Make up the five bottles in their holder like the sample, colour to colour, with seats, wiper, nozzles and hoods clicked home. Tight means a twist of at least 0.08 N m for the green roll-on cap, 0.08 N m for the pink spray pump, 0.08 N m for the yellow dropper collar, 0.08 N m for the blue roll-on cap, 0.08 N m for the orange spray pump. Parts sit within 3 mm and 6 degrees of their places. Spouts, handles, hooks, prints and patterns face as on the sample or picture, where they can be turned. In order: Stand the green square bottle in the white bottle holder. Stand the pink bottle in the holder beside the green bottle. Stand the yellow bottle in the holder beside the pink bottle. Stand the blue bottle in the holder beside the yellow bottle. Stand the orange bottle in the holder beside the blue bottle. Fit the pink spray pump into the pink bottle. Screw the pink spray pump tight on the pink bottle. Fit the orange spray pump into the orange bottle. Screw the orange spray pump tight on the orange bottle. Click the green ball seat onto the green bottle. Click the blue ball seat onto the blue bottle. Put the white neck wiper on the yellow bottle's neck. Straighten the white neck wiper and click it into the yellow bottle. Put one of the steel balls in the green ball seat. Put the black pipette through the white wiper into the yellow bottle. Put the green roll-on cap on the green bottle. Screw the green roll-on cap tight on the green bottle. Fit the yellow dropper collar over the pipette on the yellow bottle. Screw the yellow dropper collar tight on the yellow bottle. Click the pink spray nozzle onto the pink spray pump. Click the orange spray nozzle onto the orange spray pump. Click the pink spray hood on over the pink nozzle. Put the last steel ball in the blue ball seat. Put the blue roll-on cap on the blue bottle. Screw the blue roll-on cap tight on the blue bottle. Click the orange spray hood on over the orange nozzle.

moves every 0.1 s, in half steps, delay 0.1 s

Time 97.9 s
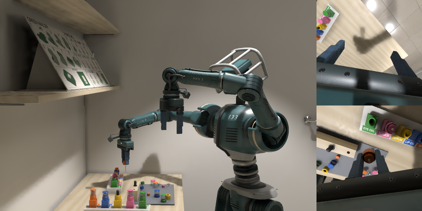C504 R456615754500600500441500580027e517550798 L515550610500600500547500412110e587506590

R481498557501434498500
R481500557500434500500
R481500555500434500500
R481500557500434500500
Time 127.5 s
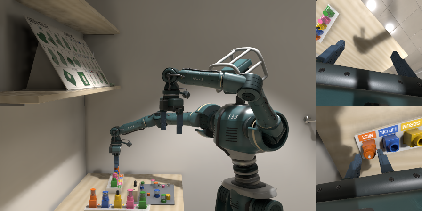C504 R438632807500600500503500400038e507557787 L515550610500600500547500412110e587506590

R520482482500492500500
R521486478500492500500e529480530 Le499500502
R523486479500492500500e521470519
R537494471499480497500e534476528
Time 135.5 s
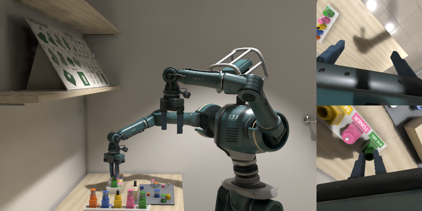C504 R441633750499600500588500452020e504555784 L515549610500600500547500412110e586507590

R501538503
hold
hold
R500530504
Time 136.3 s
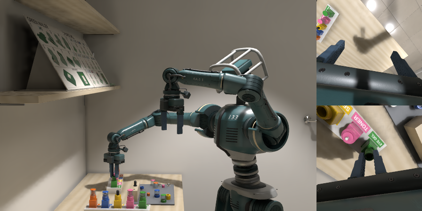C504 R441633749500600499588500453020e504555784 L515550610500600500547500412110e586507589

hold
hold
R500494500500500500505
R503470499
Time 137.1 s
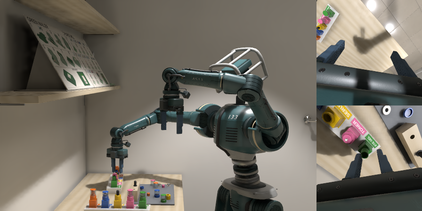C504 R448626750500600500591500458036e507552788 L515550610500600500547500412110e586507589

R603524498498472499500
R603526498501470498500
R597528498501472498500
R575540500499480497500
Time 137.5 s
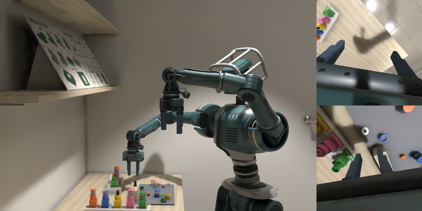C504 R470631750499600500598501478036e519554800 L515550610500600500547500412110e586507589

R549552501499488497500
R523550500
R509542499
R503522499
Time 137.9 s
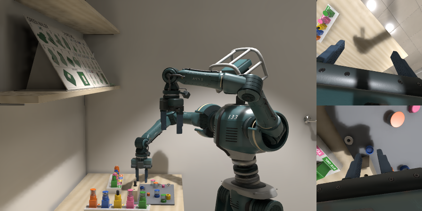C504 R479641750500600500599500486036e523556803 L515550610500600500547500412110e586507589

R500508500
hold
hold
R500512500
R500524500
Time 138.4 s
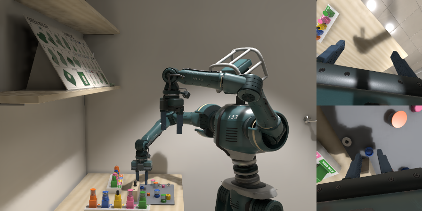C504 R480643750500600500599500486036e522556802 L515550610500600500547500412110e586507589

R500526500
R500518500
R500508500
hold
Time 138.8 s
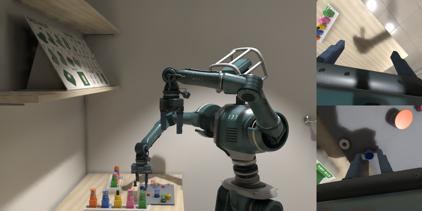C504 R480648750501600500599499486036e520557801 L515550610500600500547500412110e586507589

hold
R500500500499500502464
hold
hold
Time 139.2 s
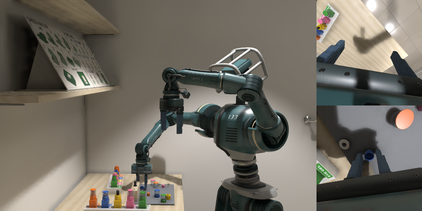C504 R479648749500600500599500486026e520557801 L515550610500600500547500412110e586507589

hold
R500496500
R500476500
R497450501
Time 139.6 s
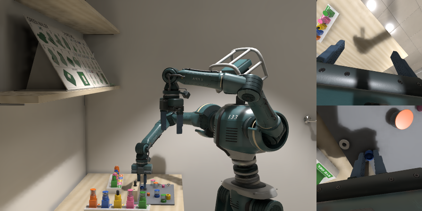C504 R480648750500600500599500486021e521557801 L515550610500600500547500412110e586507589

R493428508
R483420517501500498500
R462438539
R443464560
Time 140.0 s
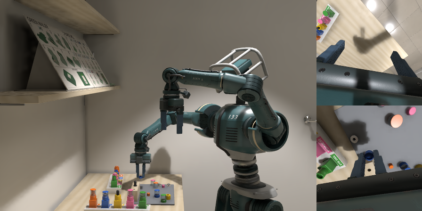C504 R477632752500600500599500486021e526555805 L515550610500600500547500412110e586507589

R435476572
R432476573
R432476573
R435476570502500501500
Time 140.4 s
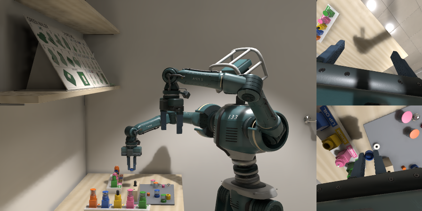C504 R462626768500600499599499486021e526555805 L515550610500600500547500412110e586507589

R435478572
R433476571e470488478 Le502500501
R435476570
R437478566
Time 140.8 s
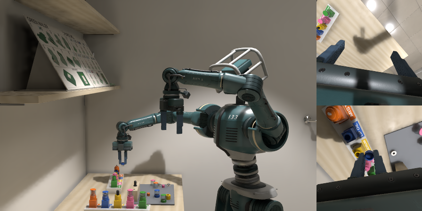C504 R448621783500600499599500486021e521553801 L515550610500600500547500412110e587507589

R455508551
R470534534
R485544518
R496538505
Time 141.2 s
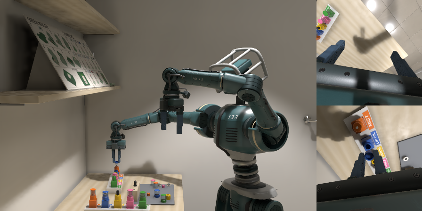C504 R439624793500600500599500486021e513553794 L515550610500600500547500412110e586507590

R500522500
hold
hold
hold
R501506498489500502500
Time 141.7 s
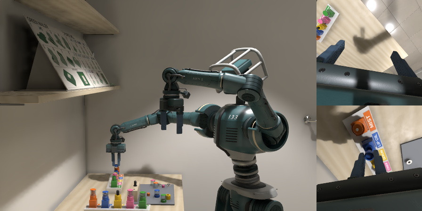C504 R439628793500600500599500486021e512554793 L515550610500600500547500412110e586507590

R501510498478500502500
R500512500473500503500
R500512500474500505500
R499510502484500503500
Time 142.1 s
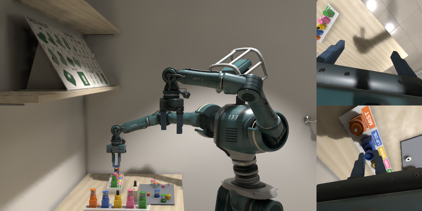C504 R439630793498599487599500486021e512556793 L515550610500600500547500412110e586507590

R499506502
R499504502500500500500
R502504505
R502504507
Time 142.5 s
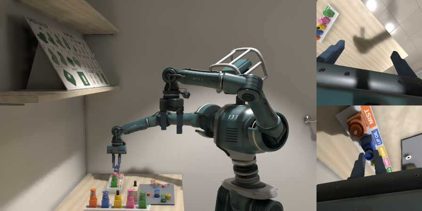C504 R438631793497598480599500486021e512557793 L515550610500600500547500412110e586507590

R500502504504500500500
R499502502513500499500
R500502500520500497500
R499502497522500498500
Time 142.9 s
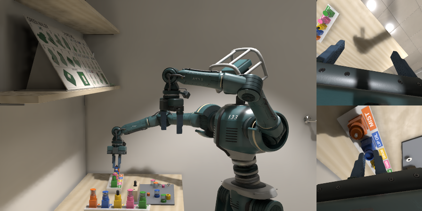C504 R439632794497599484599500486021e512557793 L515550610500600500547500412110e586507590

R498502495520500497500
R500502496516500497500
R500502496
R499500497503500499500
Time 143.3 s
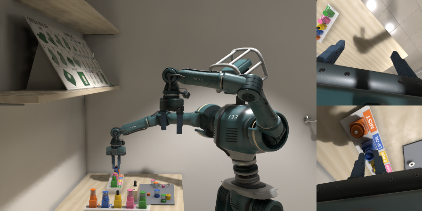C504 R439632793500600499599500486021e511556792 L515550610500600500547500412110e586507590

R501500498
hold
hold
R500504500
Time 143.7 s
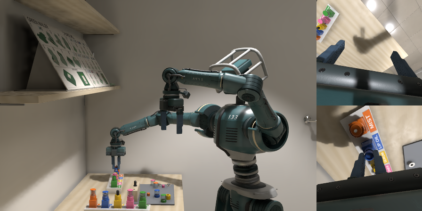C504 R439632793500600500599500486021e511556792 L515550610500600500547500412110e586507590

R500510500
R500520500
R500526500
R501538503
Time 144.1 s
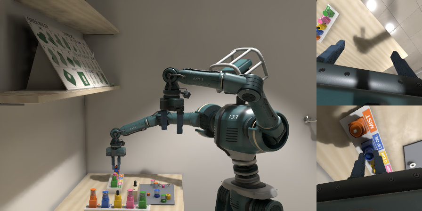C504 R439633793499600500599501485021e510556791 L515549610500600500547500412110e586507590

R501546503
R501546503
hold
hold
hold
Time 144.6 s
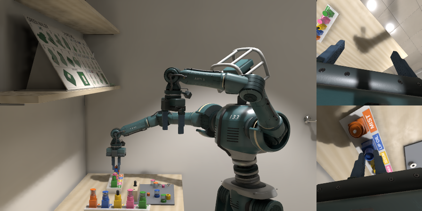C504 R439634793499600500599501485021e510557791 L516550609499600500547500412110e586507589

R502534501
R500524500
R499514502
R502504501501498498510
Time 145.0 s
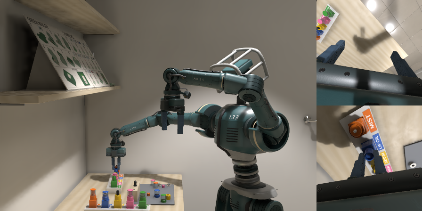C504 R438634793499600500599500485021e510557791 L515550610500600500547500412110e586507590

R502502501
hold
hold
R501494498500500500505
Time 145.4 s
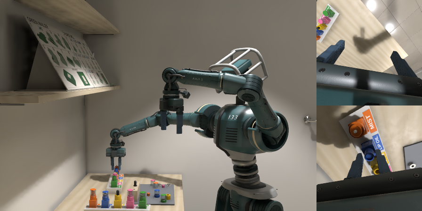C504 R439634793500600500599500486031e510557792 L515550610500600500547500412110e586507590

R508476490
R521460478
R543472454
R562498432
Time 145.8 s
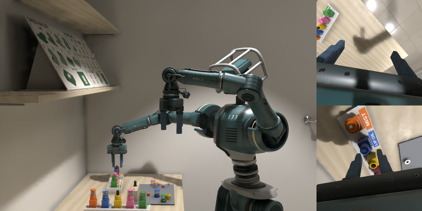C504 R442628789500600500599500486036e513555795 L515550610500600500547500412110e586507590

R569516424
R571524424
R571532424
R569538425498500499500
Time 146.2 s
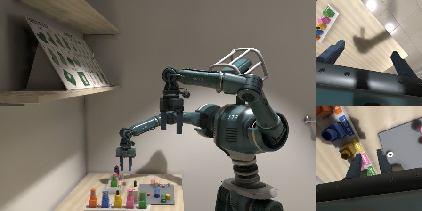C504 R457632773500600501599500486036e522555802 L515550610500600500547500412110e586507590

R557544438
R546548453
R528546472
R511540487
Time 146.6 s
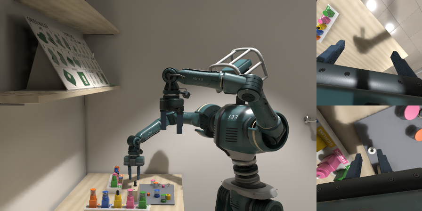C504 R469641761500600500599500486036e523556803 L515550610500600500547500412110e586507590

R503524497
hold
hold
hold
R498510499
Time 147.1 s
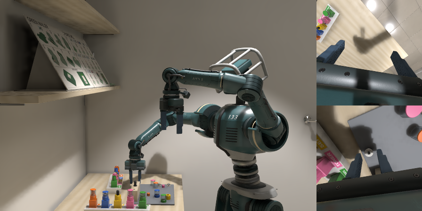C504 R470645760500600500599500486036e522556802 L515550610500600500547500412110e586507590

R498518499
R498518499
R498512499
R500506500
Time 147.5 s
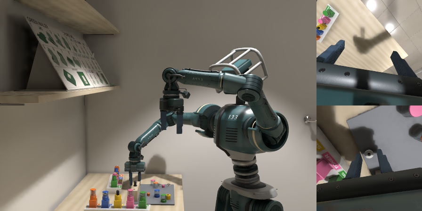C504 R469648760500600500599500486036e521557801 L515550610500600500547500412110e586507590

hold
R500500500500500500464
hold
hold
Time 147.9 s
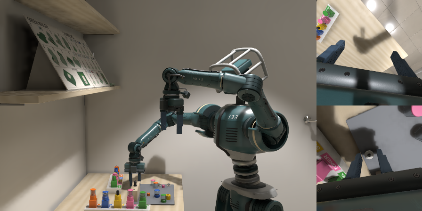C504 R469649760500600500599500486035e520557801 L515550610500600500547500412110e586507590

hold
hold
hold
R500496500
R499476502
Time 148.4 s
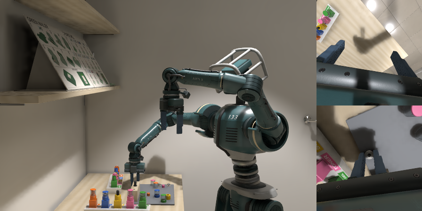C504 R469649760500600500599500486020e520557801 L515550610500600500547500412110e586507590

R494452504
R481434510
R465424519
R447434533
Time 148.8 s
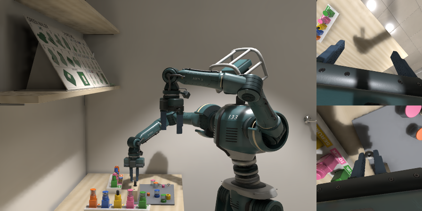C504 R467640761500600500599500486020e523556803 L515550610500600500547500412110e586507590

R433452543
R423466546
R422476548
R431484542
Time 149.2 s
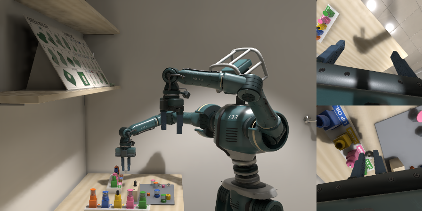C504 R454628770501600500599499486020e520555800 L515550610500600500547500412110e586507590

R441492538
R458504527
R475514516
R489512507
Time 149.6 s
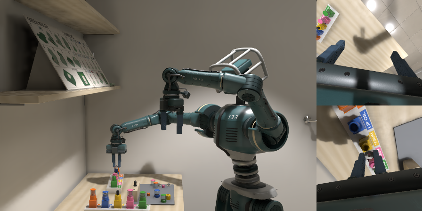C504 R441626777501600499599499486020e512555794 L515550610500600500547500412110e586507590

R497506503
hold
hold
R501506498489502502500
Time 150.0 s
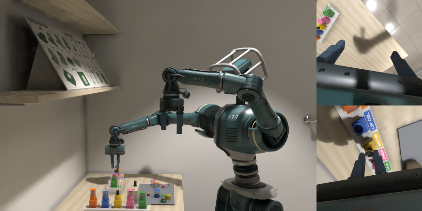C504 R439628778500600500599500486020e511556792 L515550610500600500547500412110e586507590

R503512497477502504500
R502514501473500505500
R501514503475500503500
R499510502484500503500
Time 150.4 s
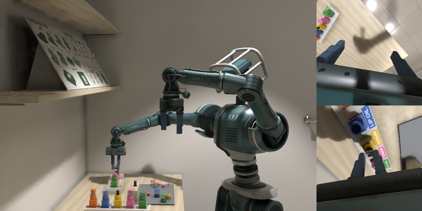C504 R439630778498599486599500486020e513557794 L515550610500600500547500412110e586507590

R500506500
R501506503
R500504504
R500502506
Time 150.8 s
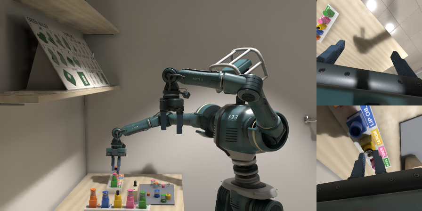C504 R439632778497598479599500486020e514558795 L515550610500600500547500412110e586507590

R500504506504500500500
R500504504513500499500
R500506500520500497500
R501508498525500497500e487490489
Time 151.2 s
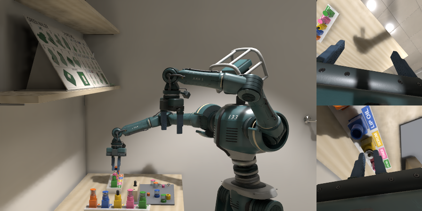C504 R439631779497598483599501486020e513557795 L515550610500600500547500412110e586507590

R501508498523500496500
R500506496517500496500
R503514497510500495500
R498514499505500498500
